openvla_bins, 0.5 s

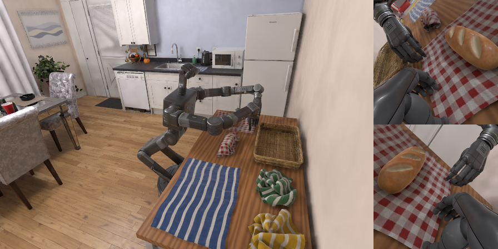R 484 18 1541, 9 88 46, 39 -46 80, 54, tips 15 12 124, 21 81 125, 4 81 125, -12 82 122, -27 84 109. L 564 -79 1708, 9 89 45, 39 -45 80, 54, tips 15 -12 125, 21 -82 125, 4 -81 125, -12 -82 122, -27 -84 110. Base. Camera 1674, -6 -88 -48

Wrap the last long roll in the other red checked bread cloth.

128 128 127 128 128 128 145 128 128 128 128 128 128 128 128 128 128 128 128 128 128 128 128 129 127 128 128 128 145 128 128 128 128 128 128 128 128 128 128 128 128 128 128 128 128 128 128
